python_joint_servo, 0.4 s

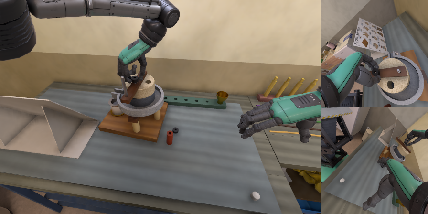R joints 78 81 -69 115 121 -75 -60, 384 -244 216, -1 0 -100, -1 100 0, 96, tips 15 -27 114, 21 120 115, 4 120 116, -13 121 113, -28 117 92. L joints 120 13 -122 65 103 -111 147, 549 168 267, 0 0 -100, 28 -96 0, 22, tips 15 -25 124, 24 -61 126, 6 -63 126, -10 -40 66, -21 -39 60. Torso joints 279. Base. Head 8 38. Camera 125 12 538, 72 11 -68, 14 -99 -1
right.servo_j([1.355, 1.406, -1.208, 2.000, 2.104, -1.303, -1.046])
right.gripper.move(0.096)
right.move_thumb(0.015, -0.027, 0.114)
right.move_index(0.021, 0.120, 0.115)
right.move_middle(0.004, 0.120, 0.116)
right.move_ring(-0.013, 0.121, 0.113)
right.move_little(-0.028, 0.117, 0.092)
left.servo_j([2.097, 0.228, -2.123, 1.141, 1.805, -1.935, 2.565])
left.gripper.move(0.022)
left.move_thumb(0.015, -0.025, 0.124)
left.move_index(0.024, -0.061, 0.126)
left.move_middle(0.006, -0.063, 0.126)
left.move_ring(-0.010, -0.040, 0.066)
left.move_little(-0.021, -0.039, 0.060)
torso.move(0.279)
base.move(0.000, 0.000, 0.000)
head.move(0.139, 0.664)

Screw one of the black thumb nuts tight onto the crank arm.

right.servo_j([1.355, 1.406, -1.208, 2.001, 2.104, -1.303, -1.046])
right.move_thumb(0.015, -0.028, 0.114)
right.move_middle(0.004, 0.121, 0.116)
right.move_little(-0.029, 0.118, 0.092)
left.servo_j([2.095, 0.227, -2.121, 1.141, 1.806, -1.937, 2.563])
left.gripper.move(0.005)
left.move_thumb(0.016, -0.036, 0.122)
left.move_index(0.023, -0.056, 0.124)
left.move_middle(0.006, -0.060, 0.124)
left.move_ring(-0.010, -0.040, 0.061)
left.move_little(-0.020, -0.039, 0.056)
head.move(0.136, 0.662)
